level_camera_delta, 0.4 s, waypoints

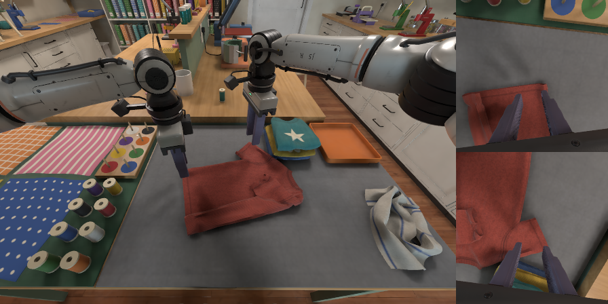R 83 366 430, 0 100 0, -26 0 96, 41. L -126 371 304, 0 100 0, -25 0 97, 37. Base. Head 0 46. Camera 1257, 0 72 70, 100 0 0

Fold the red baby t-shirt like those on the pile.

R500500501500500500500 L500500500500500500500 B526500500 E500501
